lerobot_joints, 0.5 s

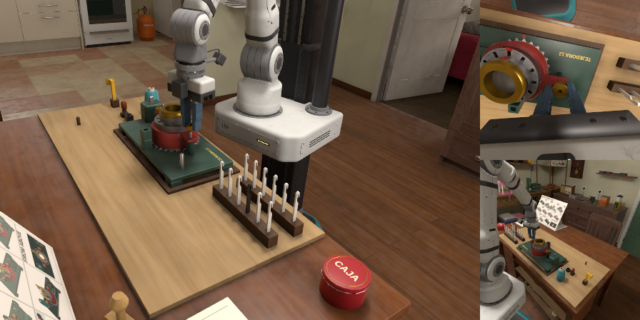R joints -13 9 125 0 46 -167, 442 91 128, 0 0 -100, -1 100 0, 24. Torso joints 384. Camera 1035 734 527, -67 -55 -49, -65 75 5
{"j1.pos": -13.4, "j2.pos": 9.4, "j3.pos": 124.9, "j4.pos": 0.1, "j5.pos": 45.9, "j6.pos": -167.4, "grip.pos": 22, "t1.pos": 384.0}

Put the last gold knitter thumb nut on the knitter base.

{"j1.pos": -13.0, "j2.pos": 10.8, "j3.pos": 125.7, "j4.pos": 0.1, "j5.pos": 43.8, "j6.pos": -167.8, "grip.pos": 1, "t1.pos": 384.0}
